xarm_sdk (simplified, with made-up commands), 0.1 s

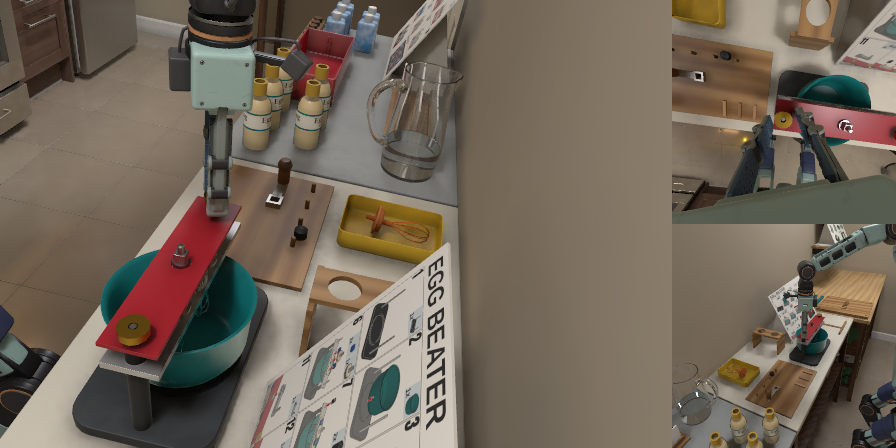R 503 89 1003, 0 -1 -100, 39 -92 1, 41. Base. Camera 672 -449 1380, -3 81 -59, 98 15 15
arm.set_servo_cartesian([502.7, 88.8, 1003.1, 179.6, 0.1, 23.1])
arm.set_gripper_position(253)
base.move(0.0, 0.0, 0.0)

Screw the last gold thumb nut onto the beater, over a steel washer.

arm.set_servo_cartesian([503.0, 88.7, 1002.9, 179.6, 0.1, 23.1])
arm.set_gripper_position(6)
base.move(0.1, 0.0, 0.0)
